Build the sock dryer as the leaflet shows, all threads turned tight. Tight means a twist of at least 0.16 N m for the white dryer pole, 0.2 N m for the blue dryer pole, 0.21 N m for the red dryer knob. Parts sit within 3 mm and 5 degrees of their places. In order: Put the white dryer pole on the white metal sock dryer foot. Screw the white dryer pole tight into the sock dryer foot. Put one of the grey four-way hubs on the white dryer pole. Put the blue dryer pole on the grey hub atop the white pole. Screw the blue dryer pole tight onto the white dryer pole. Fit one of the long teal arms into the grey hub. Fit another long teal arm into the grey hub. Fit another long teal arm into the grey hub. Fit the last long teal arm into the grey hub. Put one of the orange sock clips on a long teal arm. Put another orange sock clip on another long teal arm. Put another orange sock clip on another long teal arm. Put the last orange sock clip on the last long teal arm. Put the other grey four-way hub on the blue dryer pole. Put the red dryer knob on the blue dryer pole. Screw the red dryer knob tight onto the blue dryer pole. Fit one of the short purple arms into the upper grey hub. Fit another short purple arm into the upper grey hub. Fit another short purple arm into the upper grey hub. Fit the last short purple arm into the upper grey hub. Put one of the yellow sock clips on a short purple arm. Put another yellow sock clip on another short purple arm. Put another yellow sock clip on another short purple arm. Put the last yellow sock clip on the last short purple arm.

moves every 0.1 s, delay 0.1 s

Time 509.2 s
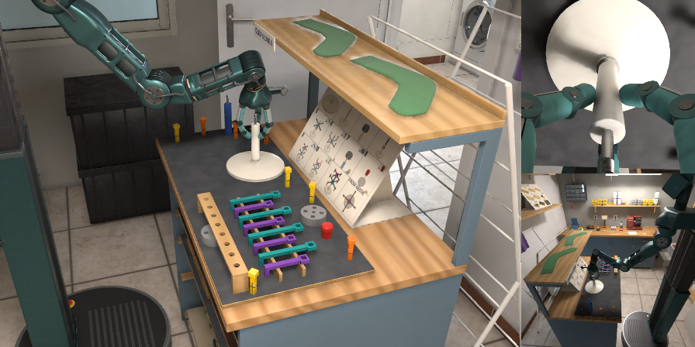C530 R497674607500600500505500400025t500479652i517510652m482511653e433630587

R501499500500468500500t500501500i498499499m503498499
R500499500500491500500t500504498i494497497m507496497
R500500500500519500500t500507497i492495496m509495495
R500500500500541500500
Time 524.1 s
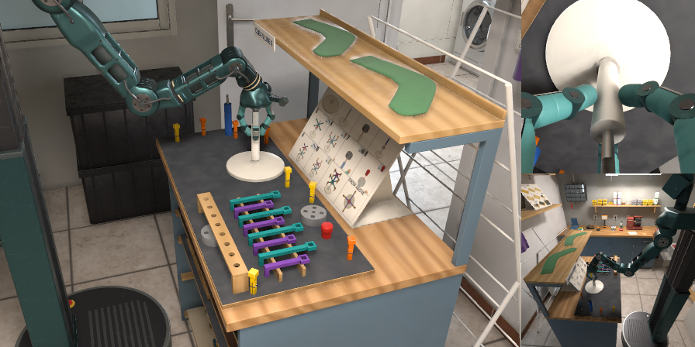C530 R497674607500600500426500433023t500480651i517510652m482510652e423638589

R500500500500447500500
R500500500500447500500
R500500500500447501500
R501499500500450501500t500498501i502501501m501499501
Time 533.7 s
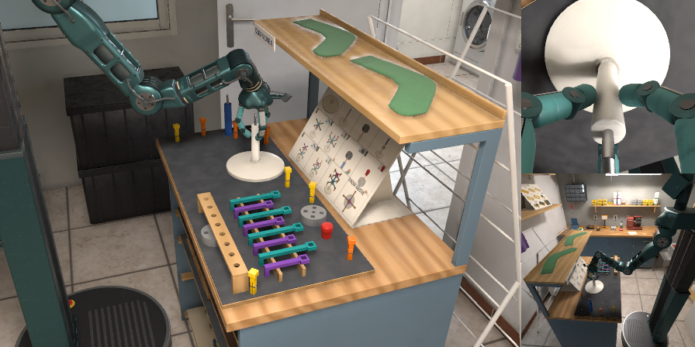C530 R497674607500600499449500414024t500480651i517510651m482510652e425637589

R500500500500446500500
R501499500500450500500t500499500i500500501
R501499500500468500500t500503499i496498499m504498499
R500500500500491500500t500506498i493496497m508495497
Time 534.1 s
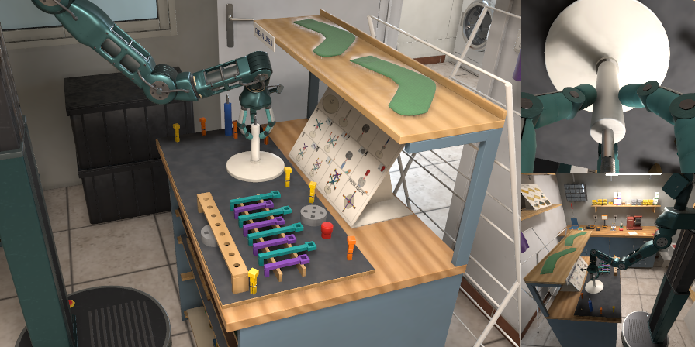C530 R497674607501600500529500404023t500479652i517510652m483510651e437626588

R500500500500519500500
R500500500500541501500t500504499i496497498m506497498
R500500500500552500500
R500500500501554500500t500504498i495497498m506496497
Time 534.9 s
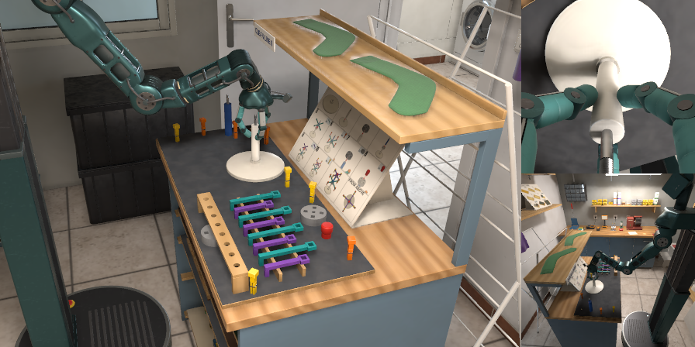C530 R497674607499600500433500426021t500481652i515509651m483510651e423638589

R500499501500532499500
R500499501500512499500i493496497m509495496
hold
hold
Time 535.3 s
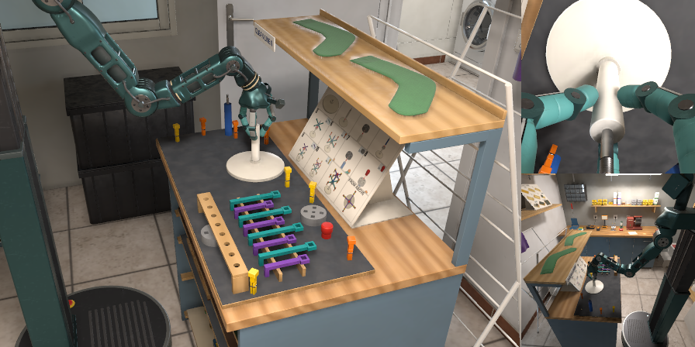C530 R497674607501600501406501465020t500481651i516509651m484509651e419640592

R501500501500500501500t500504498i494497497m507496497
R501500501500497501500t500501499i498499499m502499499
R500500500500479500500t500499500i501500500m499500500
R500500500499459500500
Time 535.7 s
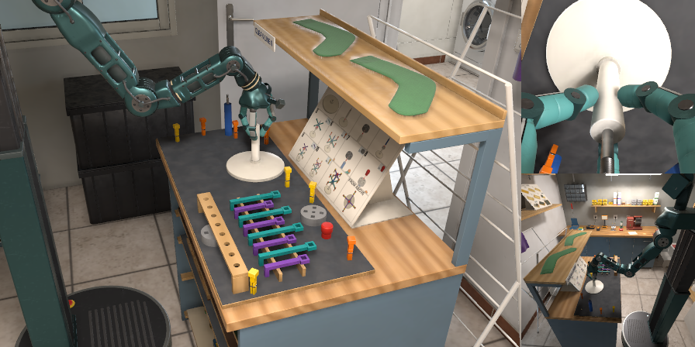C530 R497674607500600501408500461022t500481651i516509651m483510651e420640591

R500500500499449500500
R500500500500447500500
R500500500501446500500
R500500500500446500500
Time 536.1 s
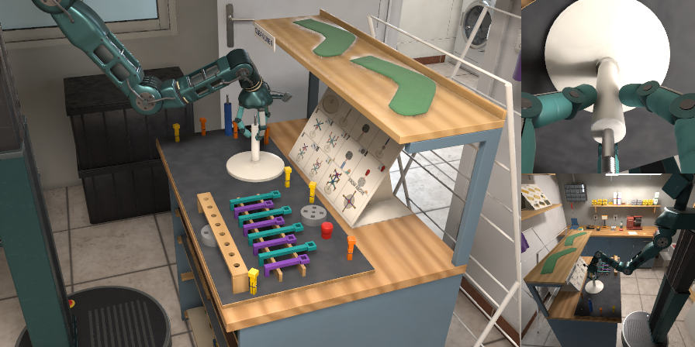C530 R497674607500600500457500410023t500480651i517510651m482510652e427635588

R501500500500447500500t500501500
R501499500500450500500t500498501i501501501m501500501
R500499500501468500500i502501501m502499501
R500500500500488500500t500504499i495497498m506497498
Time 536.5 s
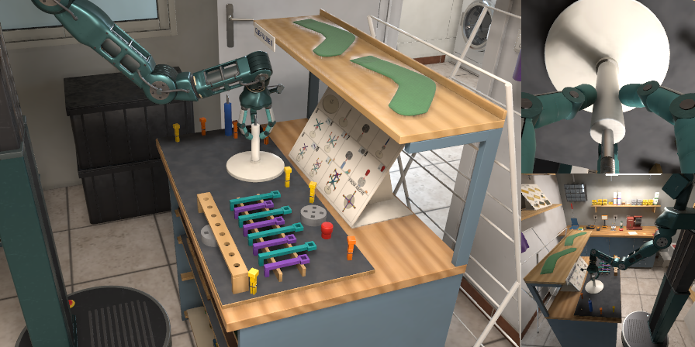C530 R497674607501600500529500404025t500479652i518510652m482510652e437627588

R500500500500498500500t500511495i486492493m513492492
R500499500500503500500t500516493i480489489m519489488
R501499500500521500500t500509496i488493494m512493493
R501499500500541500500
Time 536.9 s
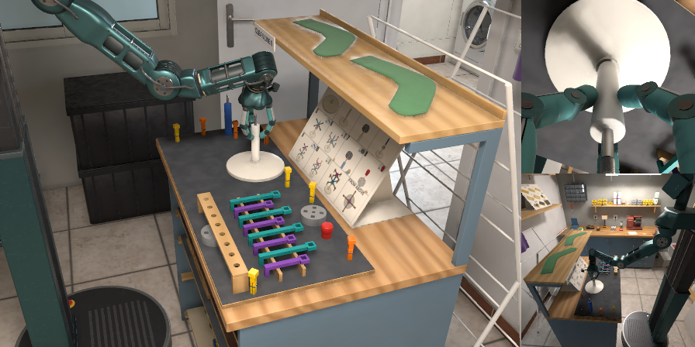C530 R497675607501600500529500404019t500482651i515509651m484509651e435628588

R500499500500552500500t500510496i487493493m513492493
R499499500500554500500t500511495i486492492m516490491
R500500501500554500500t500514493i484491490m518490489
R500500501501554500500
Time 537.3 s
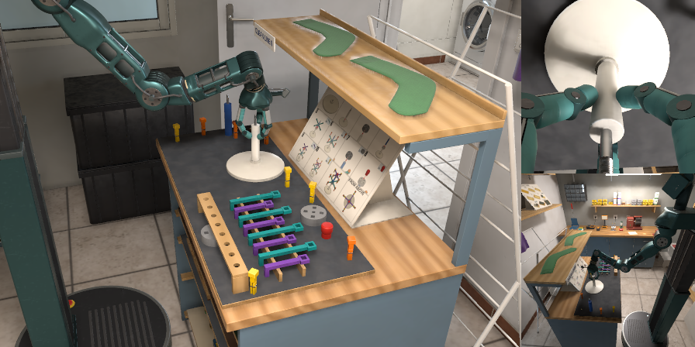C530 R497674607500600500466500406019t500481651i514508651m484509651e428635588

R500500501501554500500i485491491m517490490
R500500501500550500500m518489489
R501500501500532500500
R500499502500513500500
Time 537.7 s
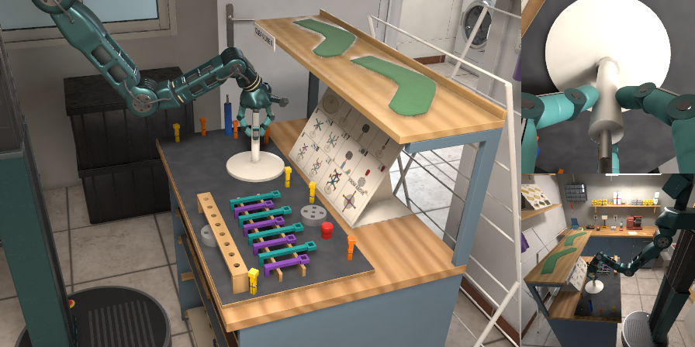C530 R497674607500600501411500455019t500482651i514508650m484509651e420640591

R501500501
R501500501
R500500500
hold
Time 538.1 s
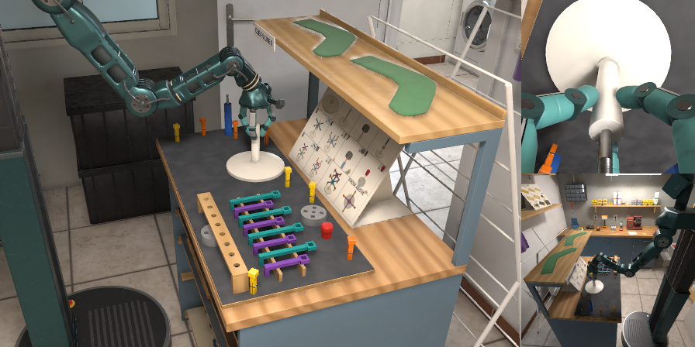C530 R497674607500600501406501465019t500482651i514508651m484509651e419640592

hold
hold
R500500500500500500500
Ri484492491m517489490
hold
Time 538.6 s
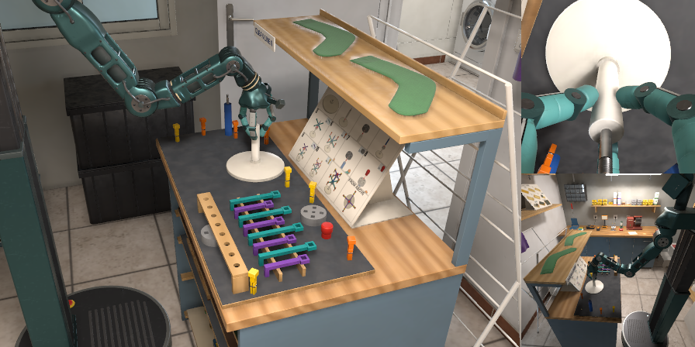C530 R497674607500600501407501464019t500482651i514508651m484509651e419640592

hold
Rt500513494i485493492m516489491
Rt500506497i492496496m508495496
Rt500499500i500500501m500500501
Ri501500500m499500500
Rt500499500i501501500m499501500
Rt500498499i502501499m498501499
Rt500497500i503502500m497501500
Rm498501500
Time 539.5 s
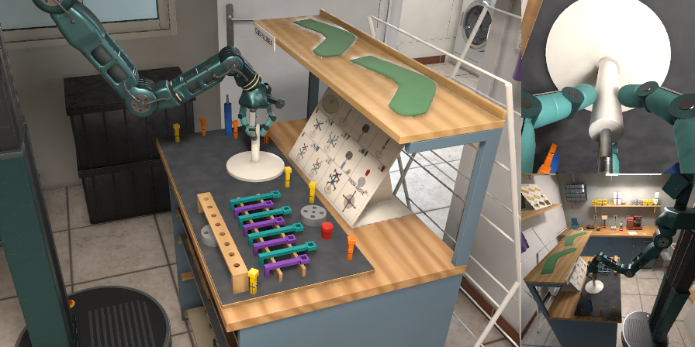C530 R497674607500600501407501464024t500479651i516510651m482511652e419640592

Ri503502500m498501500
Rt500498501i503502501
Rt500498501i503502501m498501501
Rt500498501m498501501
Ri502501501
Rt500499500
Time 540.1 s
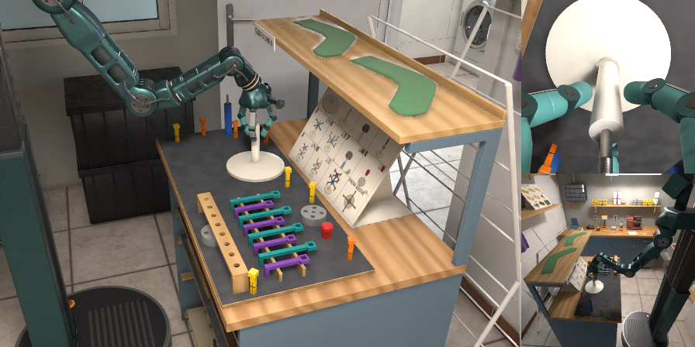C530 R497674607500600501406501465033t500475652i522512652m478513652e419640592

R500500500500495500500t500499500
R501500501500486500500t500501500i499500500
R501499501500485500500t500506500i495497500m505497500
R501499500500492500500t500511500i490494500m510494500
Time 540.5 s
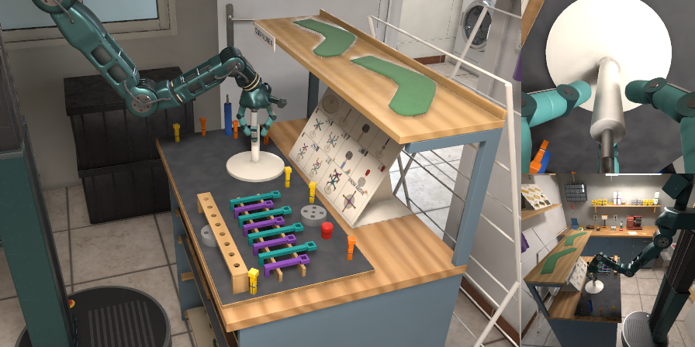C530 R497674607500600501412500453034t500475652i522513652m478513652e420640591

Rt500503499i495497498m505497498
Rt500510495i486492493m514492493
Rt500514492i482489488m519489488
Ri483490490
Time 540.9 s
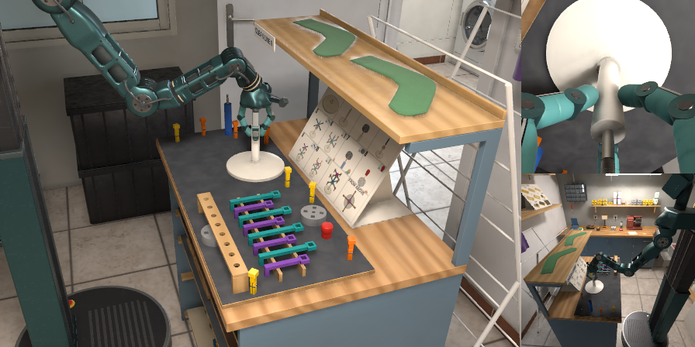C530 R497675607500600501413500450020t500482651i516509651m484509652e420640591

Rt500512494m518490490
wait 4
R500498500
hold
hold
R500495500
R500493500
R500490500t500513494i483490490m519489489
R500487500t500515493i480488488m521487487
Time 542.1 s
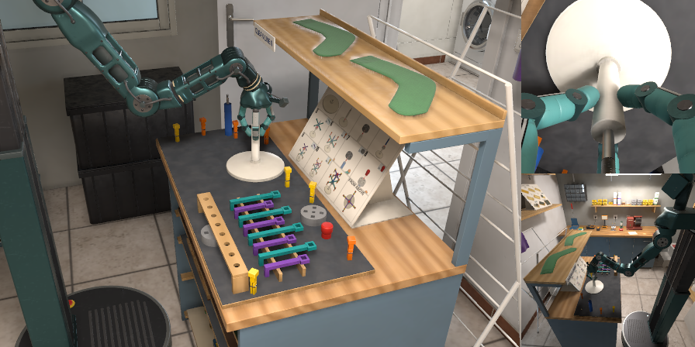C530 R497674607499600501413500450019t500483651i515509651m484509652e420640591

R500484500t500517491i478487485m524486484
R499484500t500518490i477486484m525485482
R497486500i476486484m525485483
R494488500
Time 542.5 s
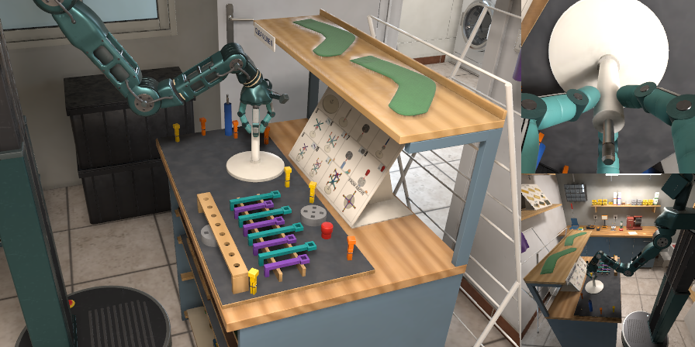C530 R497671607499600501413500450019t500483651i515509651m484509652e421639591

R489488500
R483489500
R477483499
R473484499
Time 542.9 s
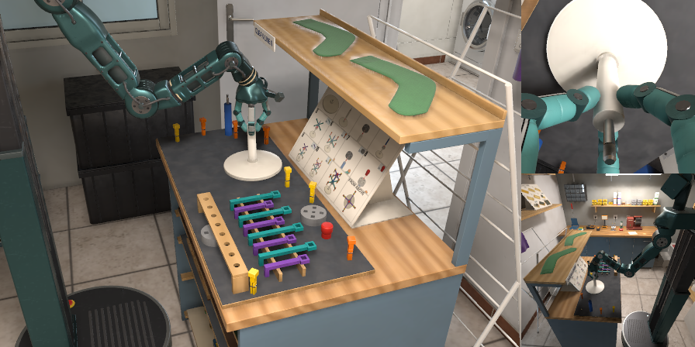C530 R492670607500600501413500450019t500483651i515509652m484509652e417642591

R470488500
R467493500
R466492499
R466492499
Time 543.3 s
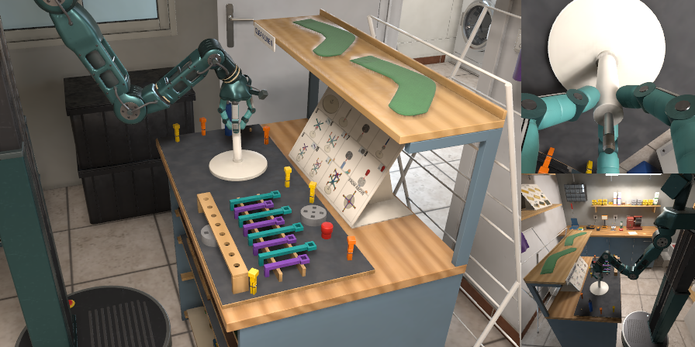C530 R481669607500600501413500450019t500483651i515508652m484509652e411645590

R466491500
R467492500
R469492499
R472492499
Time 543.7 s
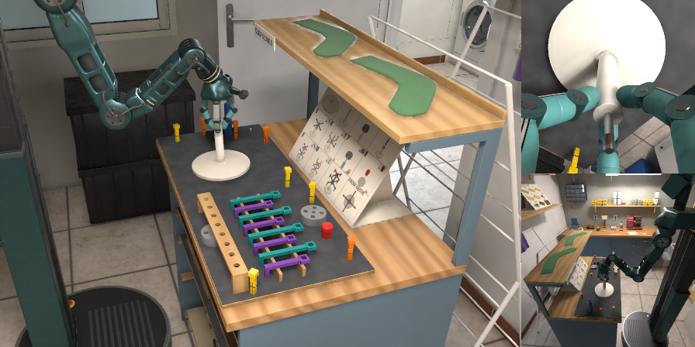C530 R466669607500600501413500450019t500483651i515508652m484509652e398650589

R477492499
R482491500
R487492500
R491493500
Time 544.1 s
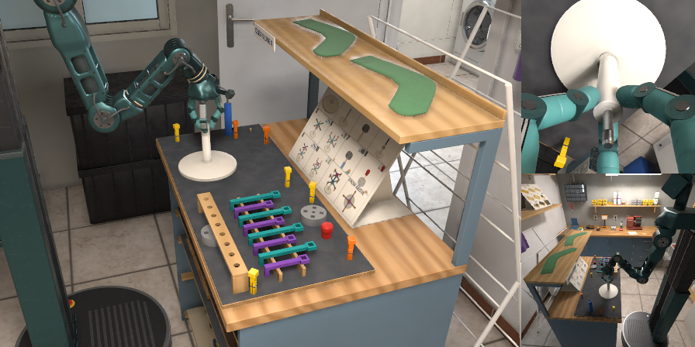C530 R459668607500600501413501450019t500483651i515508652m483510652e392651588

R494496499
R496498499
hold
hold
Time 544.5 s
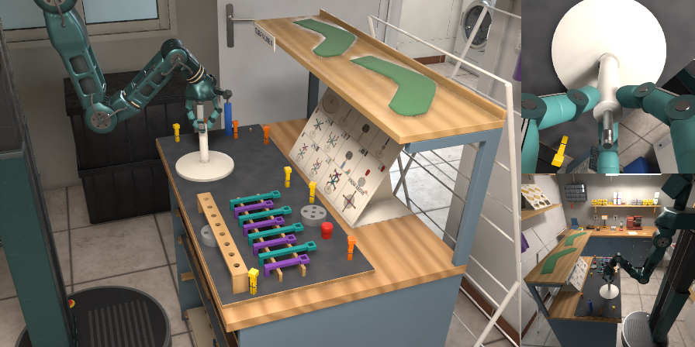C530 R458669607501600501413501450019t500483651i514508652m483510652e390651588

R498498500
R497500500
R497502499
R497504499
R498492500
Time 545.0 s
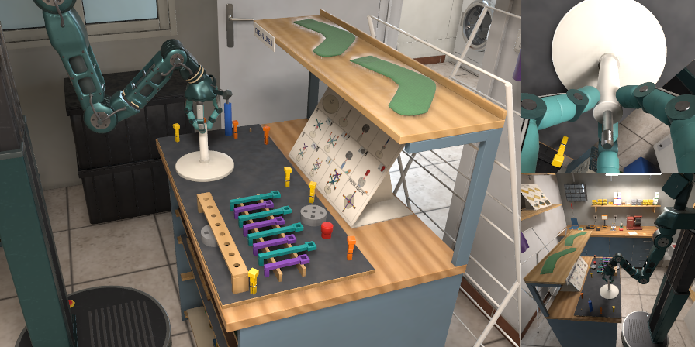C530 R458669607501600501413501450018t500483651i514508651m483510652e390651588

hold
hold
hold
R498493500500500499500
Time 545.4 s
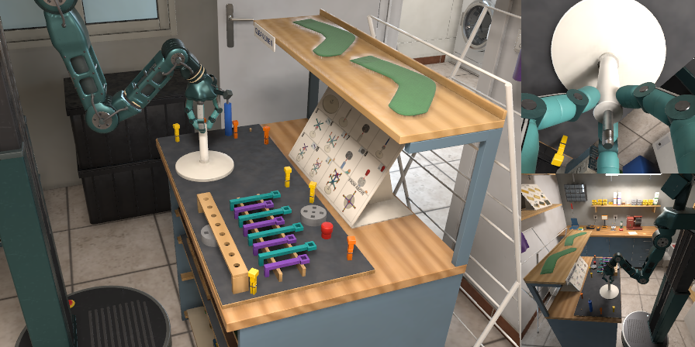C530 R458669607500600501413500450019t500483651i515508652m483510652e391651588

hold
R498492500500500500500
hold
hold
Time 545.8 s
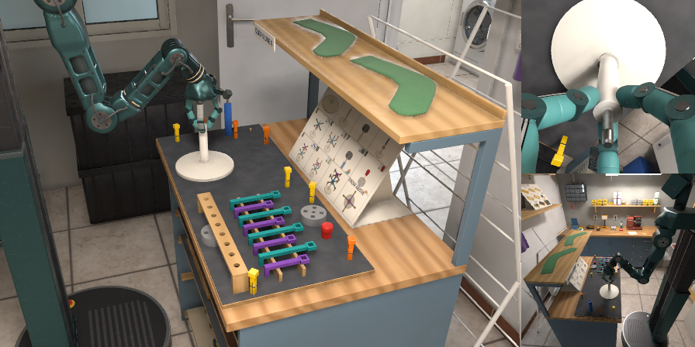C530 R458669607500600500413500450019t500483651i515508652m483510652e391651588

hold
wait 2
R498492500
hold
R498499499t500514493i482490489m520489488
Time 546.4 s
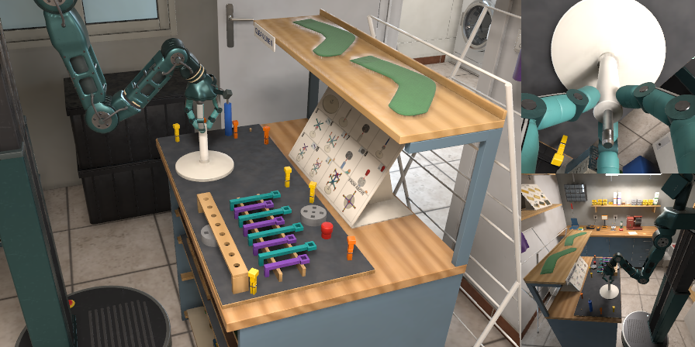C530 R458669607500600500413500450019t500483651i515508652m483510652e391651588

Rt500505498i494496497m507496497
Rt500499500i501500500m499500500
Rt500499500i501501500m499501500
R498499500t500499499i501501499m499501499
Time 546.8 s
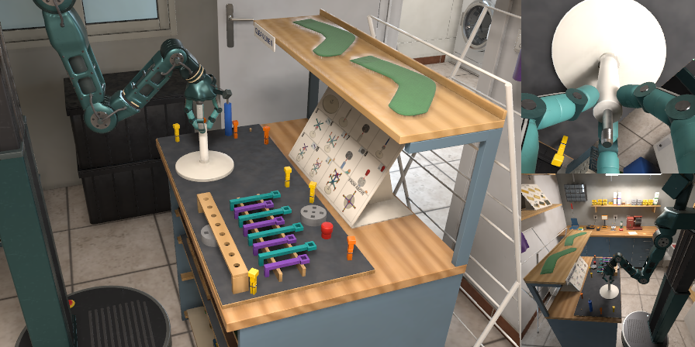C530 R458669607501600501413501450021t500482652i516509652m482510653e391651588

Rt500498499i502501499m498501499
Rt500495500i505503500m496503500
Rt500493500i506503500
Rt500495501i504503501
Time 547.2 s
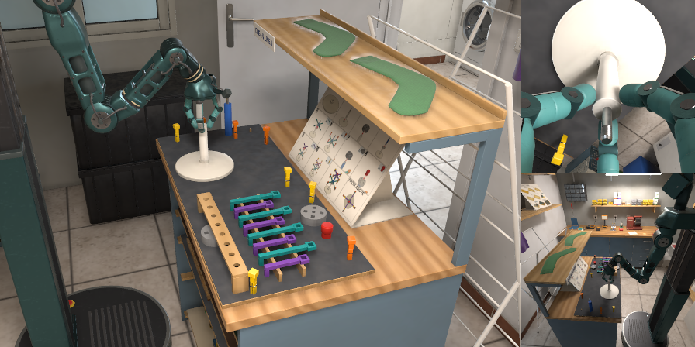C530 R458668607500600501413501450029t500477651i519511652m479512652e391651588

Rt500498501
hold
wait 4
R500501500
hold
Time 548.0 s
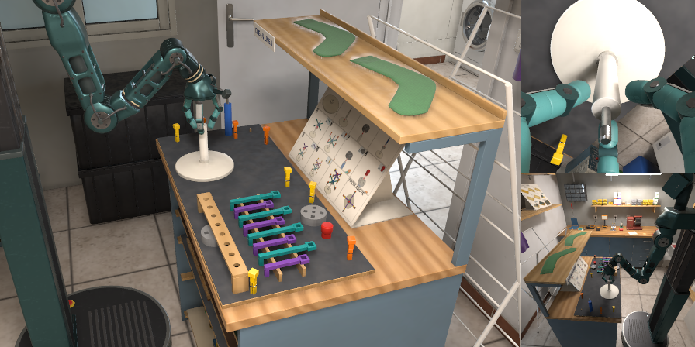C530 R457669607500600501413500450035t500474652i522513652m478513653e391651588

hold
hold
R500487500
R500474500t500499500i501501500m499501500
R500465498500499499500
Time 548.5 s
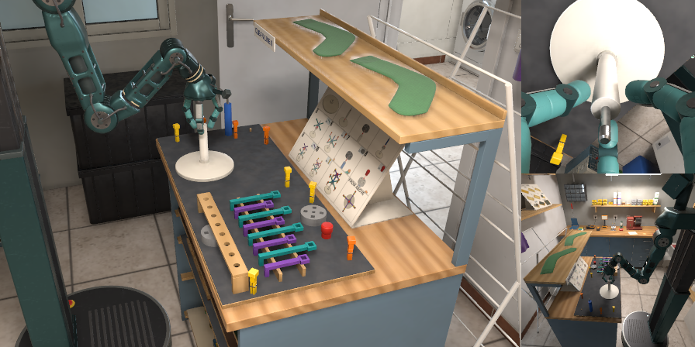C530 R457665607500600501413500450035t500474652i522513652m477513653e394650589

R500465493500498499500t500498500i502501500m498501500
R503476476500498499500t500494500i505503500m495503500
R507492457500497499500t500498500i502501500m498501500
R508506446500497501500t500494500i506503500m494503500
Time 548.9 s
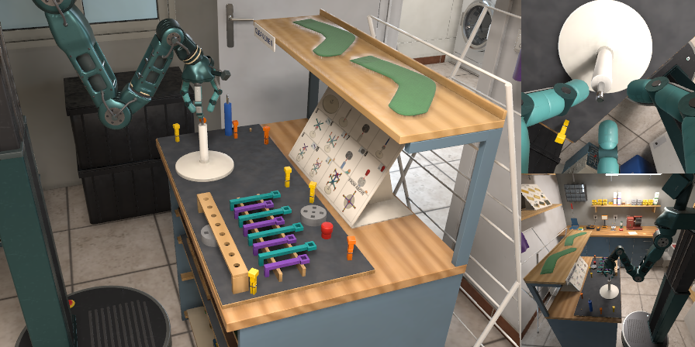C530 R458654600502600501415502448043t500470653i526515653m474515653e402648586

R507513444499497502500t500498500i502501500m498501500
R507516445499496502500t500493500i507504500m494504500
R506516446499495501500t500498500i502501500m498501500
R505516446499495500500t500494500i506503500m494503500
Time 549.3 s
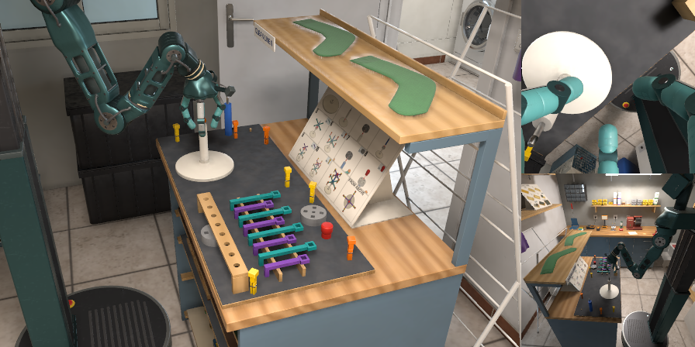C530 R462659577500600501418500443054t500465653i530518653m470517653e402648577

R505516445499495500500t500498500i502501500m498501500
R504515445499495500500t500493500i506503500m494504500
R502516444499494500500t500498500i502501500m498501500
R501517445499494500500t500494500i506503500m494503500
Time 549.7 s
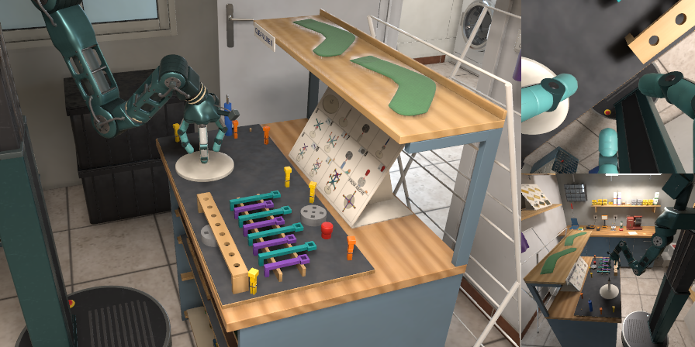C530 R464665556500600500422500438062t500461653i534520653m466519653e403646570

R501517445499494500500t500498500i502501500m498501500
R500518446499494501500t500493500i506504500m494504500
R499521447500494500500t500490500i509505500m491505500
R498525451504495495500
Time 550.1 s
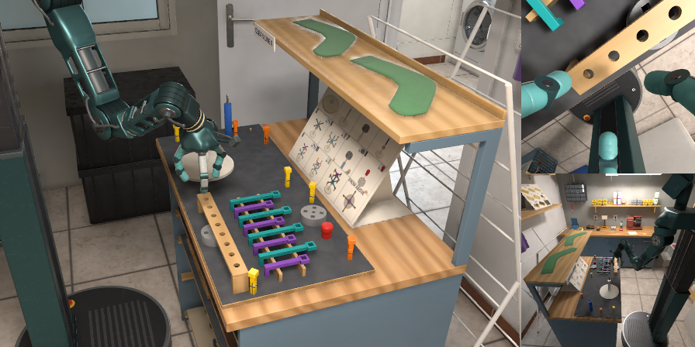C530 R464674530499600500428499430075t500454653i539523653m461523653e407641556

R496527457510497489500
R496525469514502483500
R496522481515507479500
R496519490515510479500
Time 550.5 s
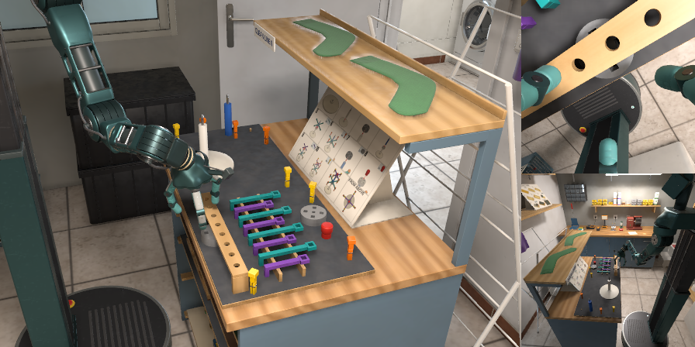C530 R464684514517597516431523431089t500447653i546527653m454526653e402638546

R497517495513512480500
R499515498512513482500
R499514501511513483500
R499511502510513484500
